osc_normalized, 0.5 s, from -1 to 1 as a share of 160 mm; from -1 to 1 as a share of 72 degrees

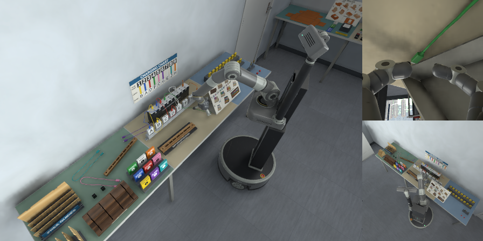R 494 54 31, -30 -39 -87, 61 -78 14, 29, tips 0 -28 158, 30 124 157, 0 25 160, -30 125 157. Base. Camera 176 1356 1442, 27 -59 -76, -91 -41 0

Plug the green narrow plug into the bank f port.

[0.003, 0.005, -0.131, 0.003, -0.005, -0.007, 0.64, 0.000, -0.002, 0.007, 0.000, 0.014, -0.011, 0.000, 0.015, 0.007, 0.000, 0.013, -0.011, 0.000, 0.000, 0.000]
